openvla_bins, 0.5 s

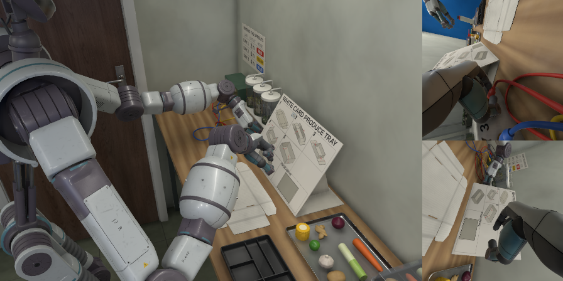R 204 78 1240, 72 61 33, 11 -57 81, 16, tips 24 33 134, 26 84 135, 9 54 93. L 220 -29 1717, 71 54 44, -14 -51 85, 4, tips 29 -39 132, 28 -72 134, 9 -56 78. Base. Camera 1730, -6 -85 -53

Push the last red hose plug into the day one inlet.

128 128 128 128 128 128 34 128 128 128 128 128 128 128 128 128 133 127 129 128 128 128 0 128 128 128 128 128 128 128 128 128 128 128 128
